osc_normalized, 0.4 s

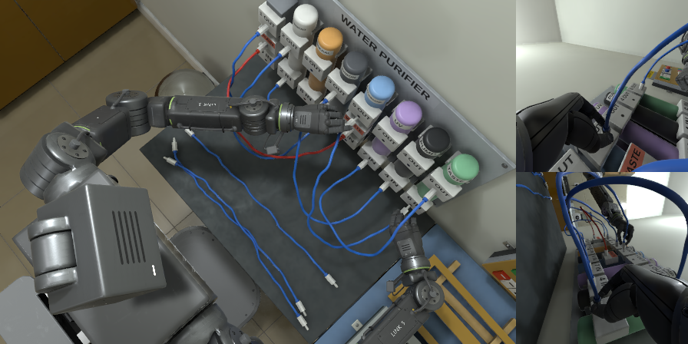R 569 -272 149, 70 39 -61, 1 84 55, 3, tips 13 29 105, 13 52 105, 6 37 53, -8 35 47, -18 35 43. L 570 -37 310, 75 -52 -41, -6 56 -83, 4, tips 13 -28 104, 13 -50 105, 6 -38 53, -9 -35 47, -18 -35 43. Base. Camera 183 -177 1286, 17 19 -97, 74 -67 0

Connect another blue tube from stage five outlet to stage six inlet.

[0.028, -0.002, -0.003, 0.000, 0.000, 0.000, 0.99, 0.000, 0.000, 0.000, 0.000, 0.000, 0.000, 0.000, 0.000, 0.000, 0.000, 0.000, 0.000, 0.000, 0.000, 0.000, 0.029, 0.000, 0.001, 0.000, 0.000, 0.000, 1.00, 0.000, 0.000, 0.000, 0.000, 0.000, 0.000, 0.000, 0.000, 0.000, 0.000, 0.000, 0.000, 0.000, 0.000, 0.000, 0.000, 0.000, 0.000]
